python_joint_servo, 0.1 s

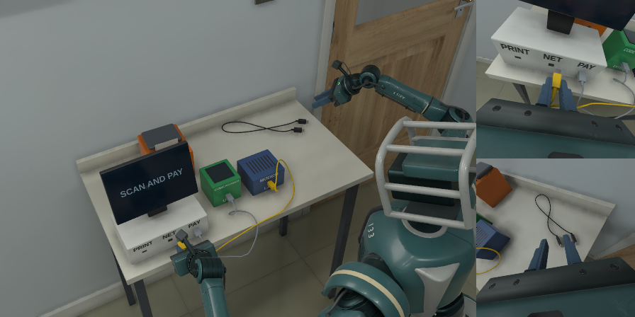R joints 77 78 -61 92 -86 57 -8, 567 -427 150, 72 26 -65, 34 -94 -1, 30. L joints 51 72 -50 115 -119 44 25, 548 282 66, 77 -31 -56, -37 -93 1, 15. Torso joints 255. Base. Camera -106 821 1182, 47 -56 -68, -78 -63 -2
right.servo_j([1.346, 1.357, -1.067, 1.605, -1.498, 0.995, -0.132])
right.gripper.move(0.030)
left.servo_j([0.887, 1.256, -0.873, 2.015, -2.085, 0.761, 0.434])
left.gripper.move(0.015)
torso.move(0.255)
base.move(0.000, 0.000, 0.000)

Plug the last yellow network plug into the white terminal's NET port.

right.servo_j([1.346, 1.359, -1.068, 1.605, -1.502, 0.994, -0.131])
left.servo_j([0.860, 1.230, -0.887, 1.964, -2.117, 0.727, 0.421])
left.gripper.move(0.000)
